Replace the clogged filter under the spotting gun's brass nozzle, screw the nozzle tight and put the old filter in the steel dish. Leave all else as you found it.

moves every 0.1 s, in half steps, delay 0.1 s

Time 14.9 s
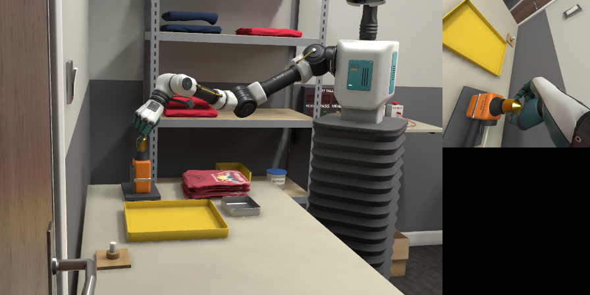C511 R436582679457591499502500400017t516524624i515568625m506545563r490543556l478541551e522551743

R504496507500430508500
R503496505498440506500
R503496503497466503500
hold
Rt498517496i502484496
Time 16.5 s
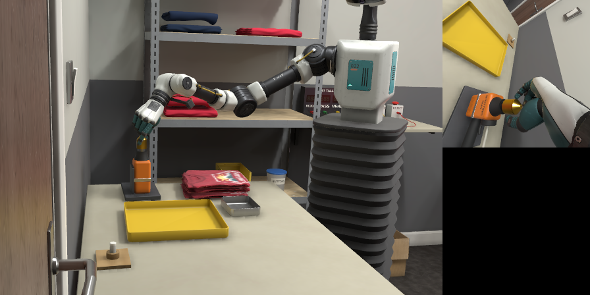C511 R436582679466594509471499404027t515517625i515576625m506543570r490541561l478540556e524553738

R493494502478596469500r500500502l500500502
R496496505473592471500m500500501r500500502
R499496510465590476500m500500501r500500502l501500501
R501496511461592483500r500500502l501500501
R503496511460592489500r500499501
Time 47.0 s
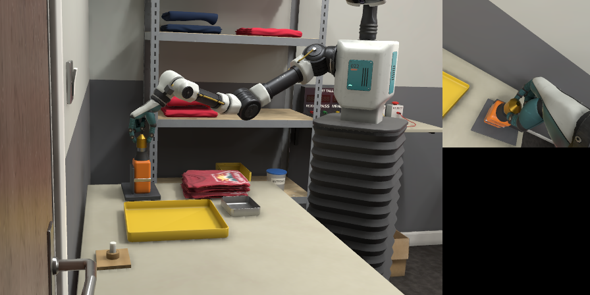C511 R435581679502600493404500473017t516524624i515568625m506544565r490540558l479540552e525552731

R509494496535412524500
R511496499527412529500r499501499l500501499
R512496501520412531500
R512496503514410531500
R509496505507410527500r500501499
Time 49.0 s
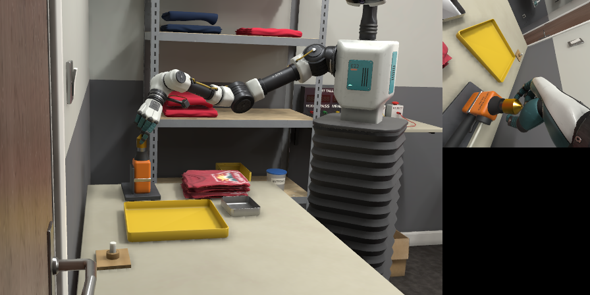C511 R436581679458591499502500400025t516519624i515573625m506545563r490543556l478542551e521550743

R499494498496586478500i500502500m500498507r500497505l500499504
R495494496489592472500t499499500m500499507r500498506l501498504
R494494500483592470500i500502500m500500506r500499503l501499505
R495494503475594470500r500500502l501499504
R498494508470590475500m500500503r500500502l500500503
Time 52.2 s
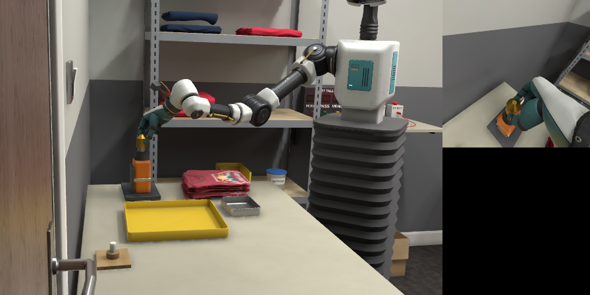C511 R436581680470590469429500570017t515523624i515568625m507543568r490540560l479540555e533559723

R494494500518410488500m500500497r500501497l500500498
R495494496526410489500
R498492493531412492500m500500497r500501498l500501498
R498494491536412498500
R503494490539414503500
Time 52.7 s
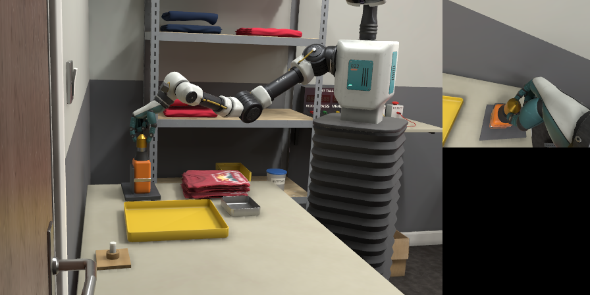C511 R435581680501599483400500494017t515523624i515568625m507543564r490541557l479541552e526554732

R505494491538416511500t500516496m500501499r499501499l500501499
R507496491537414517500
R510496494533414522500
R512496495530414527500
R513496497523414529500
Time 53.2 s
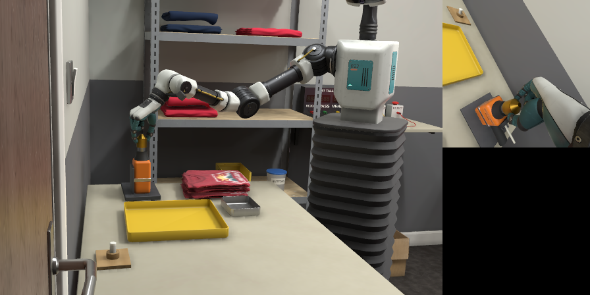C511 R436581679484598513436500423018t514523624i515568625m507544563r490542556l478541551e524552732

R512496501517414528500t502514497i502485496m500501500r500501499
R512496503509414526500t503516496i503484495
R511496505504412524500
R510496507499420516500
R508496508499426510500
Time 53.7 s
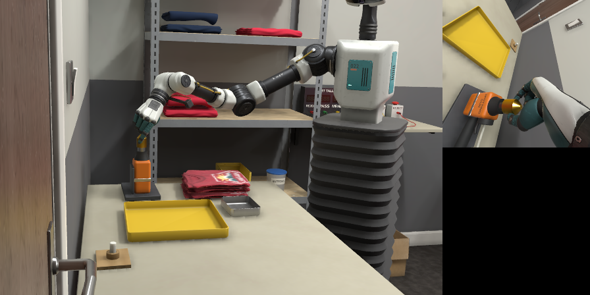C511 R436581679457590498504500400018t514523624i515568625m507545563r490543555l478542551e522551742

R507496506498440506500
R507496504499470502500
R508496502500492500500
hold
hold
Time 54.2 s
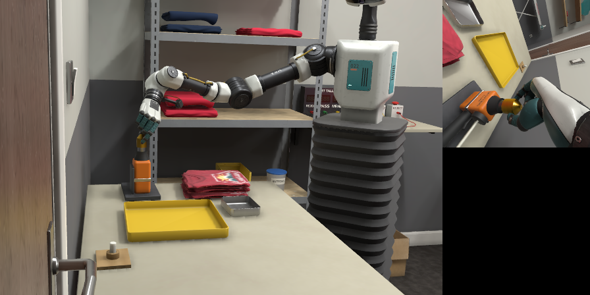C511 R436581679456588482538500407018t515523624i515568625m507545563r490543555l478542551e518544740

R506496502500500500500
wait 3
R506496502500504500500t501511498i501490498
R508496502501508498500t500502500i500498500
R506496500501524496500t500498500i500502500
R505496497501544496500t501497500i501503500
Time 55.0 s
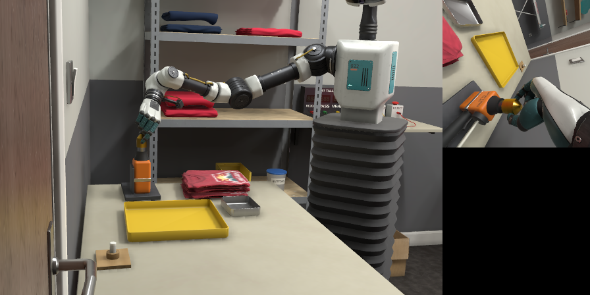C511 R436581679456589484534500406020t514522624i515569625m507545563r490543555l478542551e519545742

R505494497502562492500t501496500i500504500
R501494496501574488500
R497494495497584481500i499503500m500499504r500499504l500499503
R495494495493590475500i500503500m500499506
R494494498487590471500m500500506r500498507l501498506
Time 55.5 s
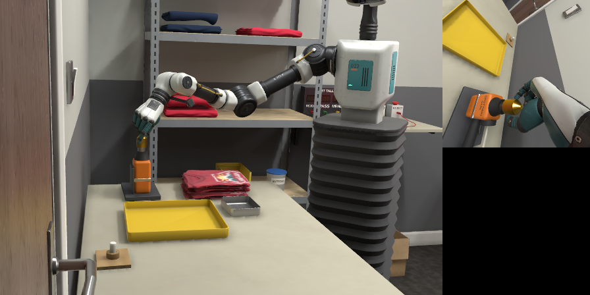C511 R436581678468594510469500405026t514518624i515573625m507545565r490542557l478541552e524552736

R495494503479592471500t501500500m499500506r500499504l500499504
R496494507472590473500i500501500m499499505r500500502l500500503
R497494510467590476500m500499504r500500502l500500502
R501494511463588483500m500500502r500500502
R504498509460588489500m500500501
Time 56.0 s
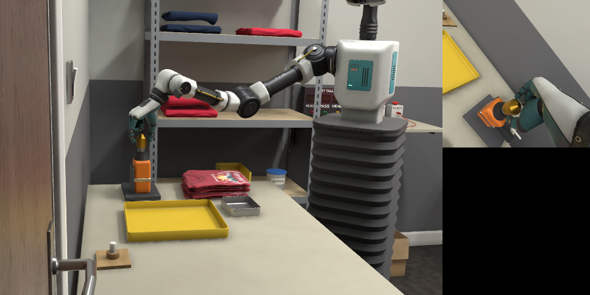C511 R435581679499600501411500454027t515518624i515576625m506543573r490541563l478540557e525551730

R506498510460588495500r500500502l501500501
R509496507464586502500l501500501
R509498505469588508500
R512500503472592511500
R511498499480592513500
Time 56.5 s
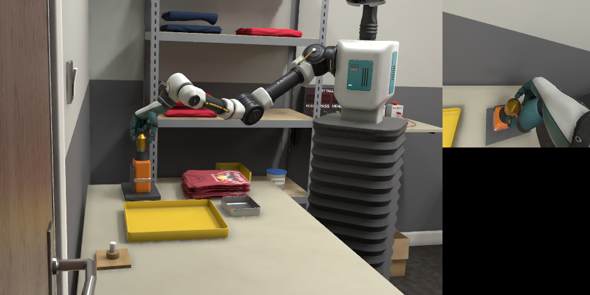C511 R436581680488594469407500536027t515518624i515576625m506543574r490541565l479539559e529559731

R511496497488592513500
R510496494493574509500
R507496496497538503500
R504496501499512502500
hold
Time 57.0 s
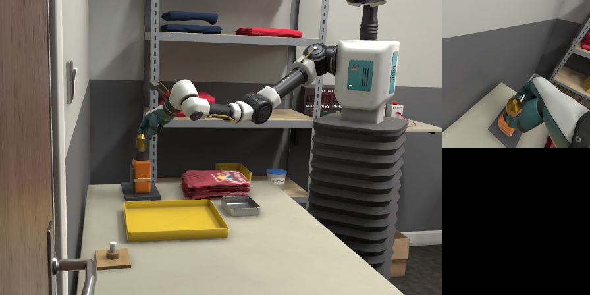C511 R437581679459588477451500587027t515518624i515576625m506543574r490541566l479539559e534554714

hold
hold
Rt500504500i500497500
Rt500501500i500498500
Rt500506499i500494499m500500499
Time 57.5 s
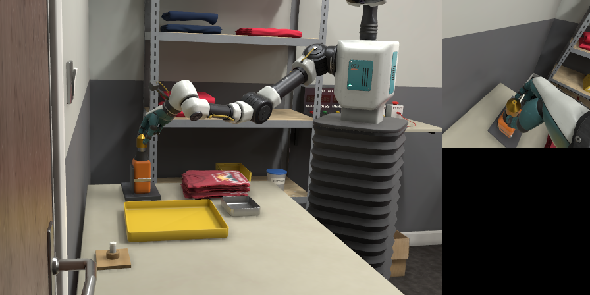C511 R436581679459588477452500587025t515519624i515575625m506543574r490541566l479539559e534554714

Rt500504500i500496500m500500501
Rt500504500i500496500m500500501
Rt500503501
Rt500498500i500496500
Rt500505499i500495499m500500499
Rt500511497i501489498m500500497r500500497l500500498
Rt501517496i502485496
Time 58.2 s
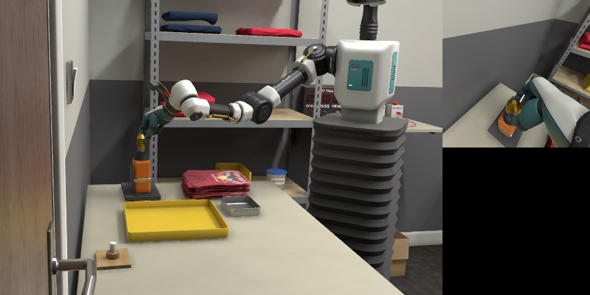C511 R436581680459588477452500587018t515523624i515570625m506543574r490541565l479539559e534554714

R504496501500498500500i502485496m500500497r500500497l501500497
R501496504503470497500t501517496i502484496m500500497r500500497
R496494505504436493500m500500497l501501498
R495494505510416488500m500500497r500500497l500500498
R493494502516410488500m500500497l500500498
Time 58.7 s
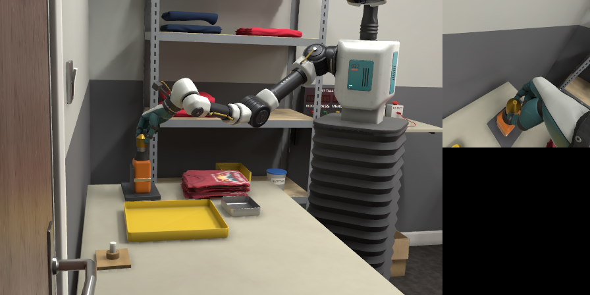C511 R436581680475591468421500562016t515524624i515568625m506543568r490541560l479540555e532559726

R494494498524410490500m500500497r500501497l500500498
R497494495529412492500
R498494493535412495500m500500497r500501498l500501498
R500494492537414500500
R503494490538416507500m500501498r500501498
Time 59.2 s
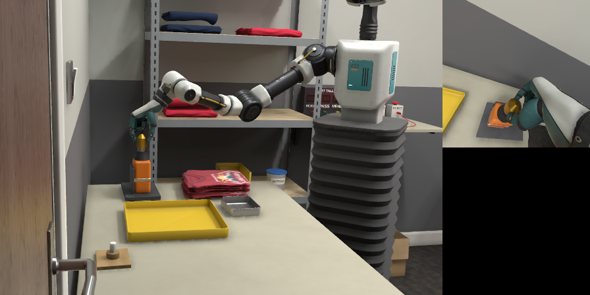C511 R435581679502599488401500483017t516524624i515568625m506543564r490542557l478541552e526553731

R505494491535416514500
R508496494534416520500m500502499l500501499
R509496496532416526500
R511496497525416528500
R511496499519416528500
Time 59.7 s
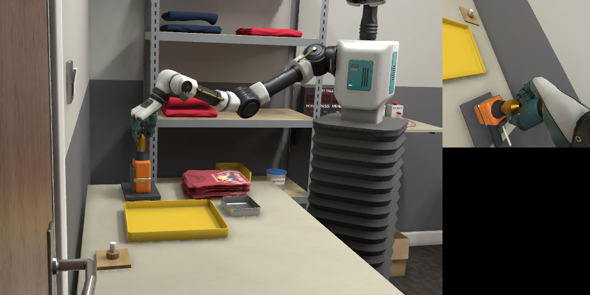C511 R436581679480597514443500418018t515524624i515568625m506545562r490542556l478542551e524552733

R510498503513412529500
R511498505507410527500
R509496507501416519500
R507496506499422512500
R505496505498434508500
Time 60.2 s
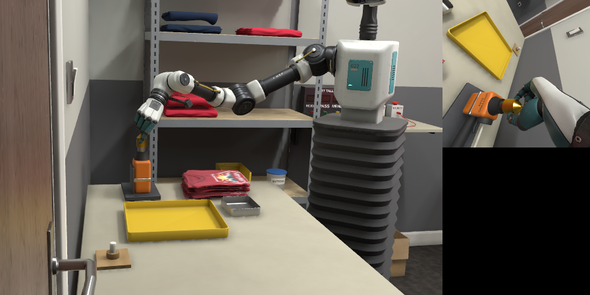C511 R436581679456589492519501402018t516524624i515568625m506545562r490542556l478542551e520548743

R503496503498462506500
hold
hold
R504496499500502500500t499516496i502486496r499501500
R504496499500508500500t499507499i501494499r500501500
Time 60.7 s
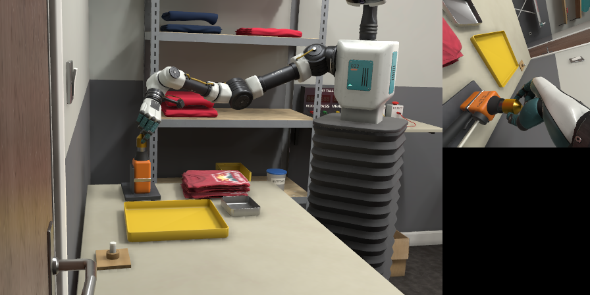C511 R436581679456588484535500406018t516524624i515568625m506545562r490542556l478542551e519545741

R504496499498524506500t500499500i500501500r500499500
R505498497499542510500t500498500i500503500r500499500
R505498495500558508500t501496500i500505500
R506498493500568508500t501495500i500505500m500499504r500499502l500499501
R504496493500574508500t500496500i500505500m500499506r500499506l501498505
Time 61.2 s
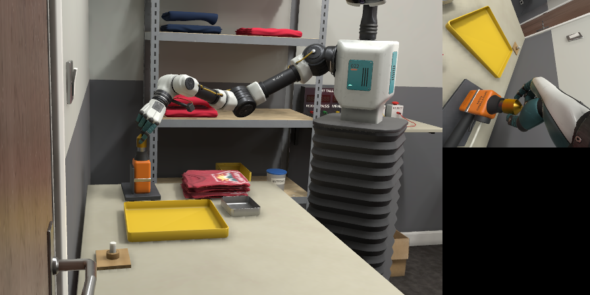C511 R436581679448585505493501400025t516519624i515573625m506545563r490542556l478541551e524555746

R500496492499580502500t499498500i500503500m500500506r500499505l500499504
R498494493499586498500t499500500i500501500m500500506l500499503
R497496495497588495500m500499505r500500502l501498503
R497496497493590494500m500499504r500500502
R499494498495568495500m500499503r500500502l501499503
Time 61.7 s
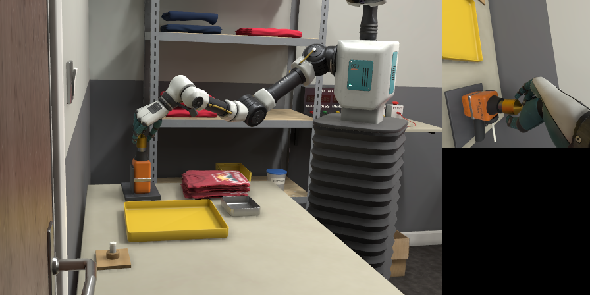C511 R436581678466587535429500430027t515517624i515576625m506544572r490541562l479539557e530559728

R502492499501532498500r500500502
Rm500500501r500500502
R505496504r500500502l500501501
Rt500501500
Rt500505500i500490500
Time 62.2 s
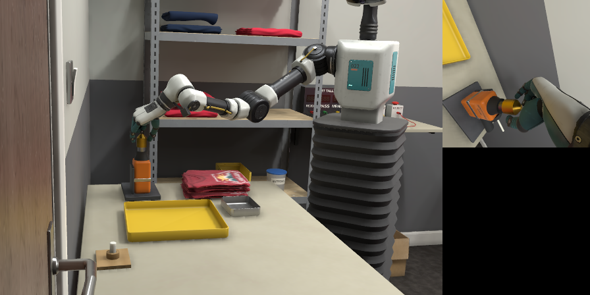C511 R436581678476588541415500448027t515518624i515576625m506543574r490540565l479539559e532553717

hold
Rt500505500i500495500
Rt500501500i500501500
Rt500506499i501493499m500500499
Rt501512497i502486497m500500497r500500497l500500498
Rt501517496i502481495l501500497
Rm500500497r500500497
